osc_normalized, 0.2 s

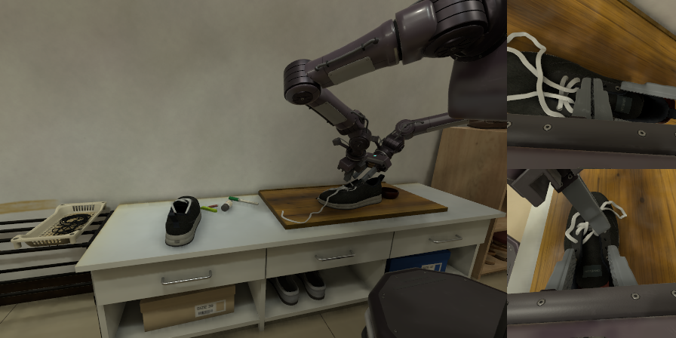R 490 27 532, -9 77 -63, 99 12 0, 40. L 497 82 530, 50 -22 -84, 22 -90 37, 1. Base. Camera -331 704 808, 94 -25 -25, -25 -97 2

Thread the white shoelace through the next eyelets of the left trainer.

[0.000, 0.000, 0.000, 0.000, 0.000, 0.000, 0.27, 0.042, 0.120, 0.070, -0.076, 0.066, 0.269, 1.00, 0.000, 0.000, 0.000]
